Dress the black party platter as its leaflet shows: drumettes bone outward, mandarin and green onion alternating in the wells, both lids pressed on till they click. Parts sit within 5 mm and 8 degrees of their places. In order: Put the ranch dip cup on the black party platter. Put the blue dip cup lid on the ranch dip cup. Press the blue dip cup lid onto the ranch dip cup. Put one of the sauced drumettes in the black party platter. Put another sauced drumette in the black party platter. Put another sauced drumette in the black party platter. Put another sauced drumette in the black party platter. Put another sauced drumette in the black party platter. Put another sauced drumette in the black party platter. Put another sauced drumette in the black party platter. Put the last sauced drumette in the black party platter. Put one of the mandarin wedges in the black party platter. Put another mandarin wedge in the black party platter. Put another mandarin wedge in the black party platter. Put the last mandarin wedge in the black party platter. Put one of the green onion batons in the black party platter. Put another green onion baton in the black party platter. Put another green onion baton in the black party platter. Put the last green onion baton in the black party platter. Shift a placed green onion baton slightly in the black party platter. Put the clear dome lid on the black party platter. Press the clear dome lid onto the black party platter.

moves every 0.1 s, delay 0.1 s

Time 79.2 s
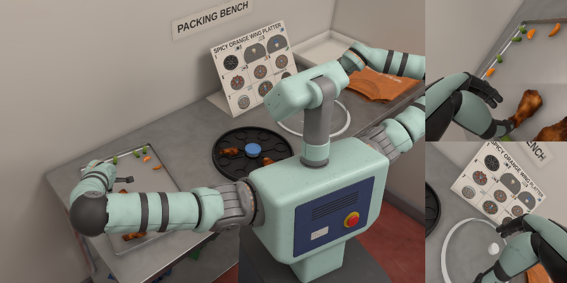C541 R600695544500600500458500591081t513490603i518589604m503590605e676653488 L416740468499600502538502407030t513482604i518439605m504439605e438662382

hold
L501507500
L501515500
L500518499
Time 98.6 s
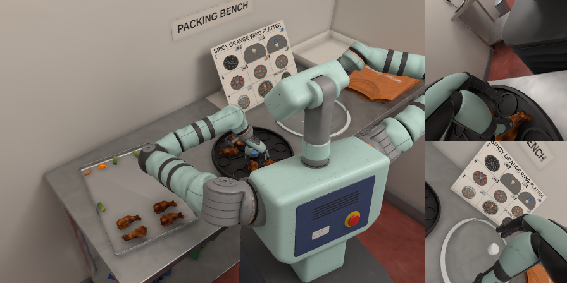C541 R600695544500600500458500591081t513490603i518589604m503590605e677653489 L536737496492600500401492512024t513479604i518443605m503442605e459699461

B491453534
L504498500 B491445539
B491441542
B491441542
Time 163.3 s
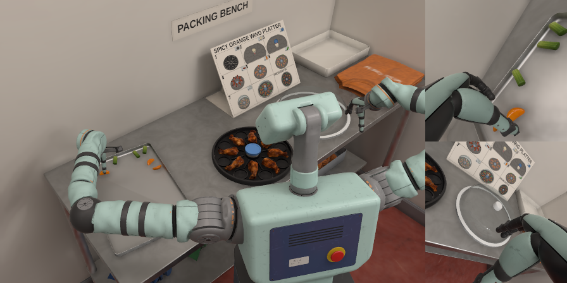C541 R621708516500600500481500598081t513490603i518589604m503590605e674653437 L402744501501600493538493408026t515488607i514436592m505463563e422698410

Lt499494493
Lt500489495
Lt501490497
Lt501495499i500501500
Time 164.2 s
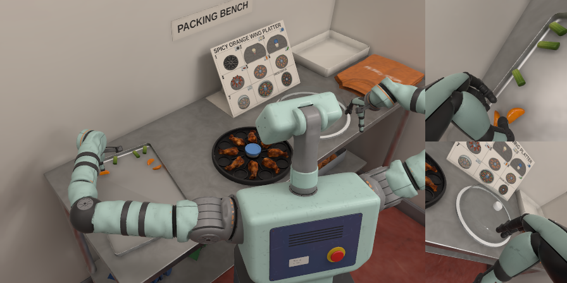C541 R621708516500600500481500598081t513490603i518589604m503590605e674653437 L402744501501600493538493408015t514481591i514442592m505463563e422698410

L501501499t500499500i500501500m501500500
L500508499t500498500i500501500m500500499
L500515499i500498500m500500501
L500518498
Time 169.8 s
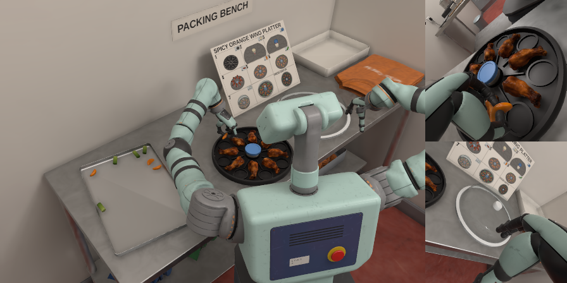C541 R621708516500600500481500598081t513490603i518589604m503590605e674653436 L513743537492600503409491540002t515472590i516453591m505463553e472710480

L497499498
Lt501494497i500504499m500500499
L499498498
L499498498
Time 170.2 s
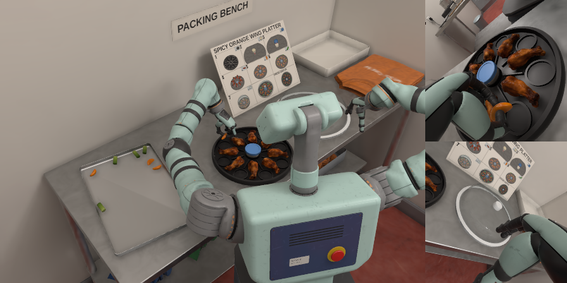C541 R621708516500600500481500598081t513490603i518589604m503590605e674653436 L512743537492600503409491540002t515472590i516453591m505462553e472710480

hold
hold
L499504498
L499512498
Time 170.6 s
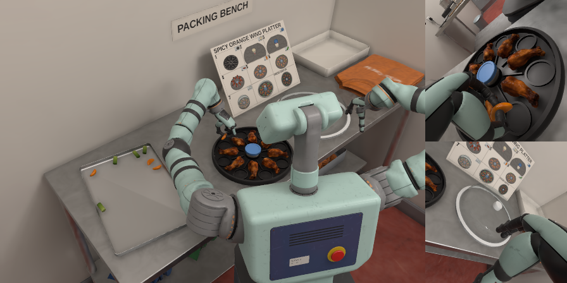C541 R621708516500600500481500598081t513490603i518589604m503590605e674653436 L512743537492600503409491540001t515472590i515453591m505463552e472710480

L500517499
L500518499
L499515498
L499511498t501495498
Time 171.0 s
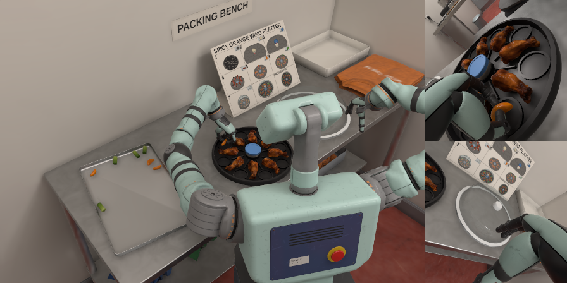C541 R621708516500600500481500598081t513490603i518589604m503590605e674653436 L512751537492600503409491540001t515471590i515452592m505463552e472715479

L500506499t500498499i500502499
Lt500501500i500499500
hold
L499498498t500502500i500498500
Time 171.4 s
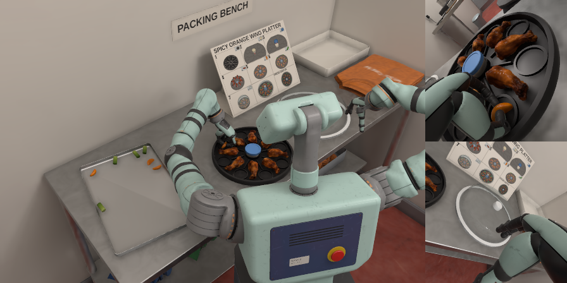C541 R621708516500600500481500598081t513490603i518589604m503590605e674653436 L512754537492600503409491540002t515472590i515452592m505463552e473717479

Lt500503500i500498500
Lt500504500i499496500
Lt500503500i499495500
Lt500501500
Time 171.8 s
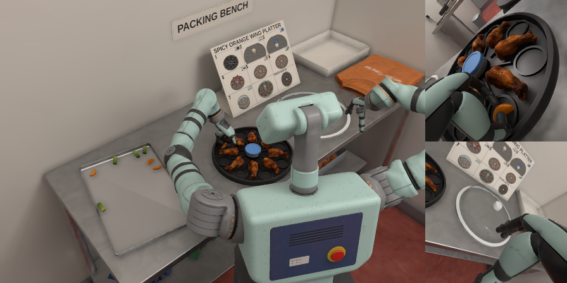C541 R621708516500600500481500598081t513490603i518589604m503590605e674653436 L512753536492600503409491540007t515475590i515449592m505463552e473717479

Li499496500
hold
hold
hold
L499493499i500501500
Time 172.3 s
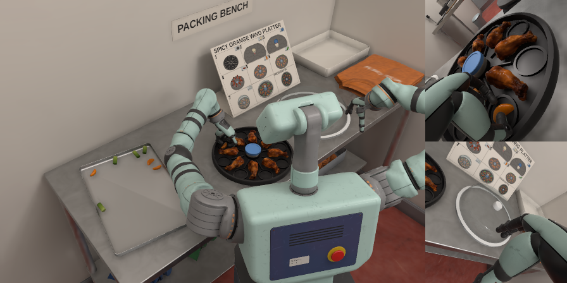C541 R621708516500600500481500598081t513490603i518589604m503590605e674653436 L512753536492600503409491540009t515476590i514445591m505463552e473717479

L499487498500499500500t500503500i500497500m500501502
L495479496500494500500m500500505
L489472493500488499500i500498500m500500506
L480474490500479498500m500500505e471500486
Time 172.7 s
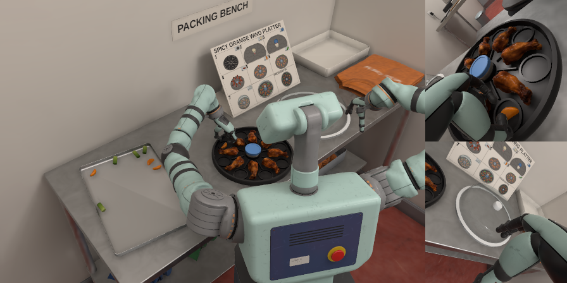C541 R621708516500600500481500598081t513490603i518589604m503590605e674653436 L511748536492600503407491536012t515477590i514443591m505463554e470714479

L473482487499470497500m500500505
L467490484499464497500
L464496483500461497500m500500503
R500498498500500500500 L464499482501460497500
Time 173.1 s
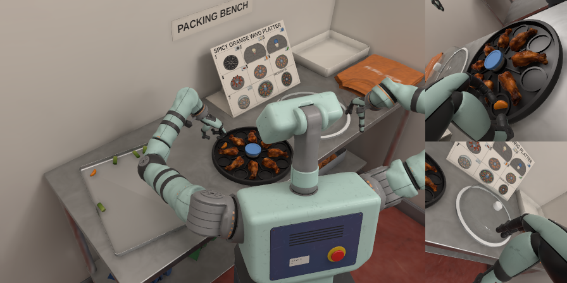C541 R621708516500600500481500598081t513490603i518589604m503590605e674653436 L499740530494600499401494487013t515478590i514443591m505463561e453716468

L464499482501459497500
L464499482501459497500e468503456
L465499482501459497500e473499456
L465499482502459498500e476493458
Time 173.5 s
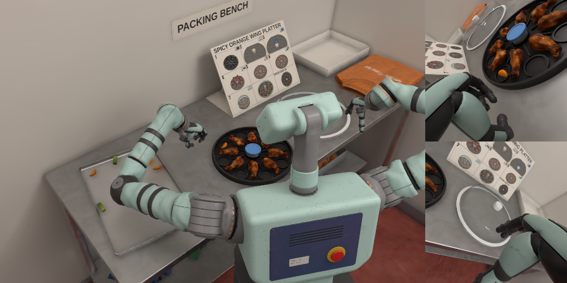C541 R621708516500600500481500598081t513490603i518589604m503590605e674653436 L483741523499600500428499430013t515478590i514443591m505463562e436718448

L465498482502460499500e480488461
L465499482502460499500e484486465
L465499482503459499500e488483469
L466500482503459500500e491483475
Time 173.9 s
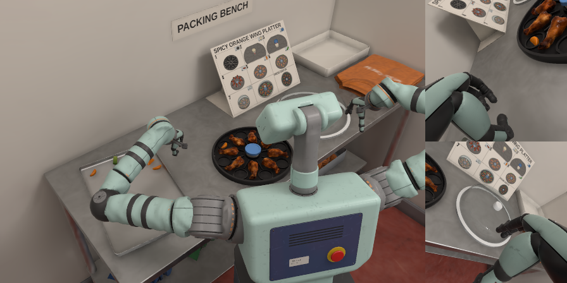C541 R621708516500600500481500598081t513490603i518589604m503590605e674653436 L467740515500600504483504402013t515478590i514443591m505463562e426713430

L467500482502460500500e494486482
L470503484502464500500e497490490
L474507487502469501500
L482507491501478501500
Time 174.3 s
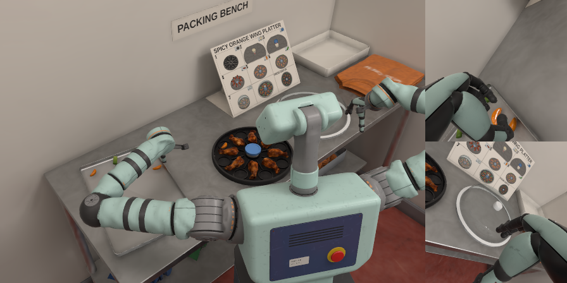C541 R621708516500600500481500598081t513490603i518589604m503590605e674653437 L453742508498600508539508408013t515478590i514443591m505463562e423706421

L489506494500487501500
L495503497499494501500
hold
L500499499500499500500
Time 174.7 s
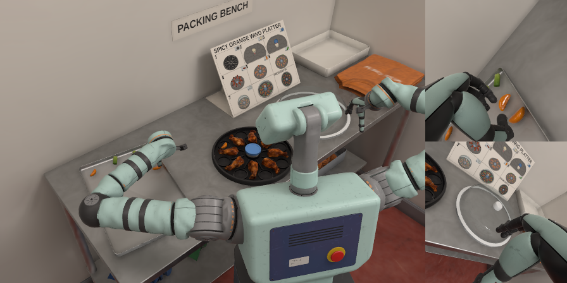C541 R621708516500600500481500598081t513490603i518589604m503590605e674654436 L448744507495600507554509416013t515478590i514443591m505463562e423706420

hold
hold
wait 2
L502498499
hold
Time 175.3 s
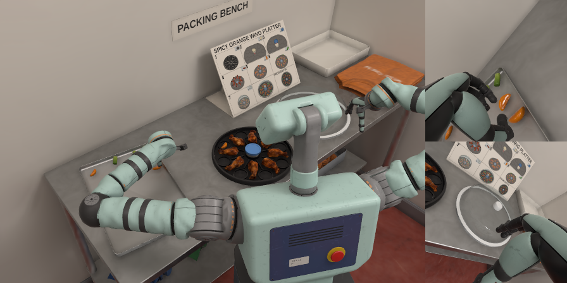C541 R621708516500600500481500598081t513490603i518589604m503590605e674654436 L448744507495600507555509417013t515478590i514443591m505463562e423706420

hold
L501499499
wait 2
Le500495501
Le499481501
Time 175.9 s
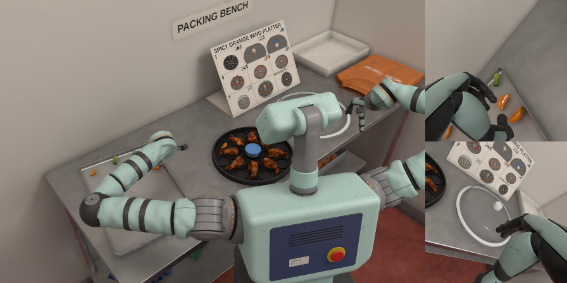C541 R621708516500600500481500598081t513490603i518589604m503590605e674654436 L449745507495600507555509417013t515478590i514443591m505463562e423706421

Le500474503
Le500475502
Le502477504
Le501480502
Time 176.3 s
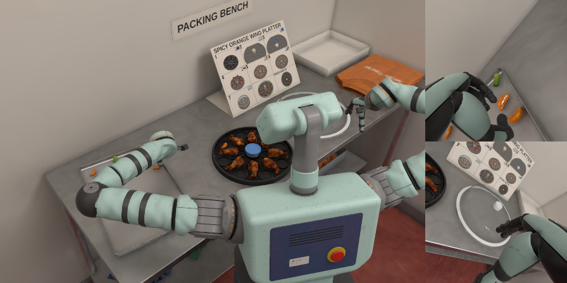C541 R621708516500600500481500598081t513490603i518589604m503590605e674653437 L449745507495600507555509417013t515478590i514443591m505463562e423696421

Le501485502
hold
hold
hold
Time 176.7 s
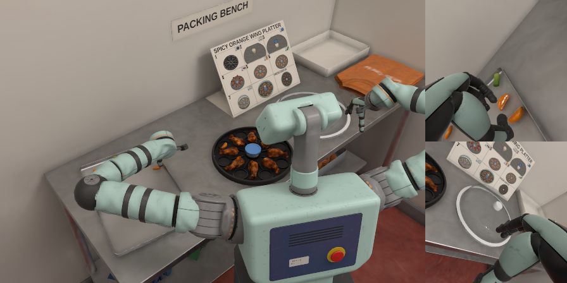C541 R621708516500600500481500598081t513490603i518589604m503590605e674654436 L449744507495600507555509417013t515478590i514443591m505463562e423690421

L500499499
L501506500
L501514500
L500517500
L500517500
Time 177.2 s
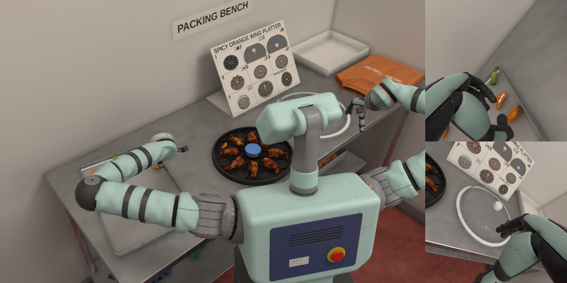C541 R621708516500600500481500598081t513490603i518589604m503590605e674654436 L449748507495600507555509417013t515478590i514443591m505463562e423692422

L501514499
L501509498t500498500i500503500
L501504499t500495500i500505500
hold
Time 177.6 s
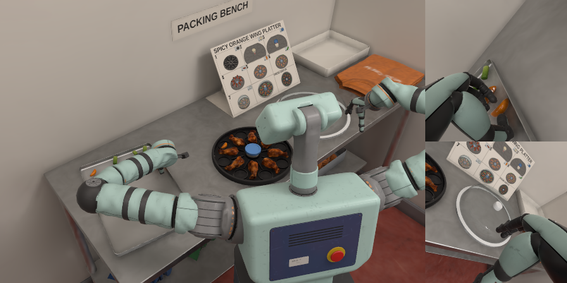C541 R621708516500600500481500598081t513490603i518589604m503590605e674654436 L449754507495600507555509417012t515478590i514443591m505463562e423695423

Li501505500
Li501505500
Lt500499500i501505500
Lt500498500i500504500
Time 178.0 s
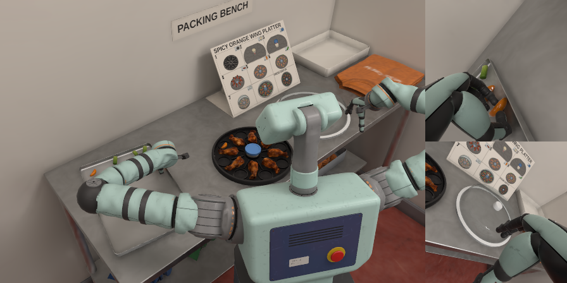C541 R621708516500600500481500598081t513490603i518589604m503590605e674654436 L449755507495600507555509417005t515474590i515449592m505463562e423695423

Lt500502500i500501500
Lt500499499i500502498m500500499
Lt500497498i501504497m500500497
Lt500496498i501504497
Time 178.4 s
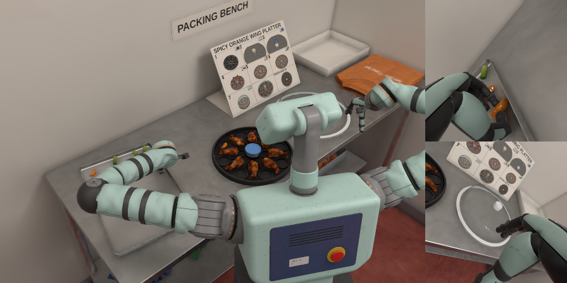C541 R621708516500600500481500598081t513490603i518589604m503590605e674654436 L449755507495600507555509417004t515474590i515451592m505463562e423695423

Lt500495498i501505498m500500497
Lt500496499m500500497
L500499499
Lm500500497
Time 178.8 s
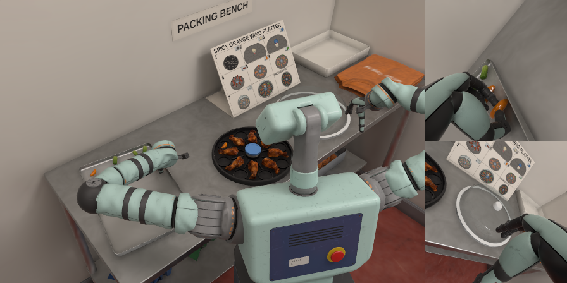C541 R621708516500600500481500598081t513490603i518589604m503590605e674654436 L449755507495600507555509417002t515472589i516452591m505463558e423695423

L500499499i501505498
L500497499t501496499m500500498
L500494499m500500498
L501489499
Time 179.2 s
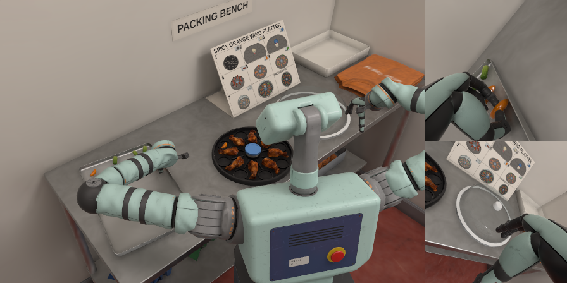C541 R621708516500600500481500598081t513490603i518589604m503590605e674654436 L449754507495600507555509417002t515472589i516453591m505463555e423695423

L503484499500502500500t500495499i500505498m500499498
L511482500500507501500
L521481500500514501500
L536481501500524500500
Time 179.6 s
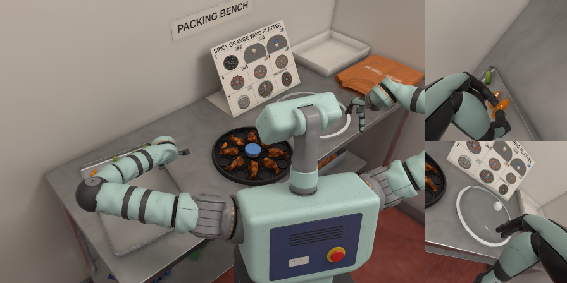C541 R621708516500600500481500598081t513490603i518589604m503590605e674654436 L451749507495600507551509414001t515472590i515453592m505462553e423693423

L549482501500532499500
L557483501500537499500
L562485502500541499500e504504519
L564490503500542499500
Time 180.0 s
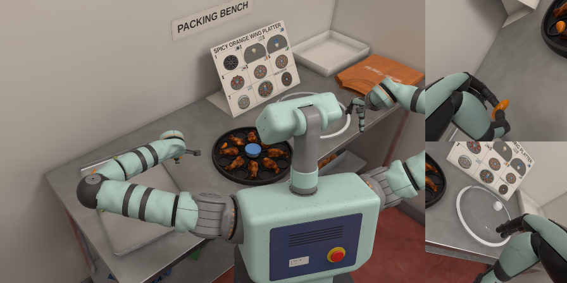C541 R621708516500600500481500598081t513490603i518589604m503590605e674654436 L471741508498600509508509401001t515472590i515453592m505462553e424692425

L564494502501542499500
L564497502501542499500
L564498503500542499500
L564499503500542499500
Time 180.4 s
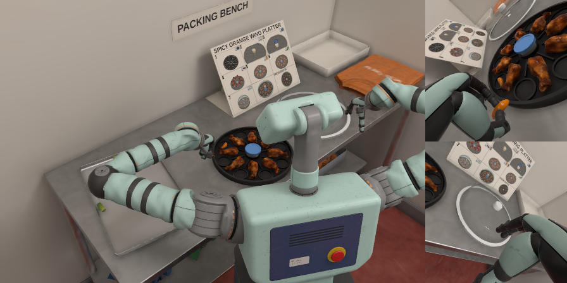C541 R621708516500600500481500598081t513490603i518589604m503590605e674653437 L496739509503600508455509411001t515471590i515453592m505462553e428697439

L564499502500542498500
L564498502500542498500
L564499502500542499500
L564501502500542499500
